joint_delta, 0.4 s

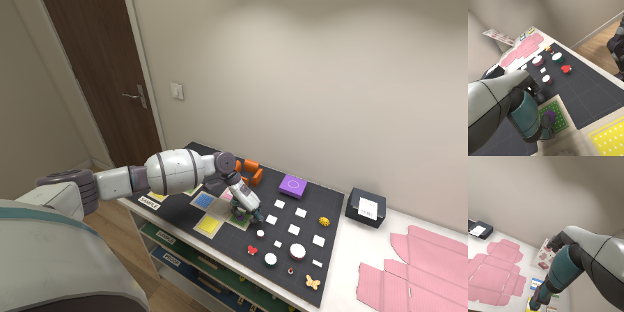R joints 81 70 -32 111 -107 95 -150, 631 -441 535, 0 0 -100, 100 0 0, 119, tips 21 -14 152, 30 130 154, 6 130 155. L joints 40 60 -40 95 96 -64 -68, 576 351 17, 0 0 -100, -15 99 0, 19, tips 24 -31 132, 25 -86 135, 8 -54 93. Torso joints 531. Base. Head 39 37. Camera 141 55 722, 62 51 -60, 63 -77 0

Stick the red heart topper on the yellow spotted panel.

R500501500500500500500500t500500500 L504505502511503491502501t501500501i500500500m500500500 B500500500
